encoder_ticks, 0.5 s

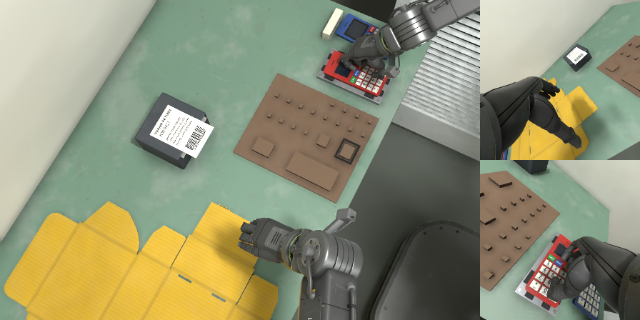R joints 89 63 -112 109 62 -48 61, 503 -259 834, -19 13 -97, 98 0 -19, 21, tips 13 16 91, 14 63 91, 6 36 62, -8 34 55, -18 33 50. L joints 119 55 -115 127 66 -69 78, 484 176 1011, 0 0 -100, -100 0 0, 81, tips 13 10 103, 18 -89 104, 3 -90 105, -11 -90 102, -24 -88 86. Torso joints 688. Camera 378 309 2010, 22 -22 -95, -88 -47 -9
3063,2764,772,3283,2749,1505,2747,21,13,16,91,14,63,91,6,36,62,-8,34,55,-18,33,50,3402,2668,743,3496,2801,1265,2939,81,13,10,103,18,-89,104,3,-90,105,-11,-90,102,-24,-88,86,688

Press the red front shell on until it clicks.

3054,2759,772,3279,2738,1510,2755,22,13,15,91,14,63,91,6,37,61,-8,34,56,-18,33,50,3402,2668,743,3495,2801,1265,2939,81,13,10,103,18,-89,104,3,-90,105,-11,-90,102,-24,-88,86,688
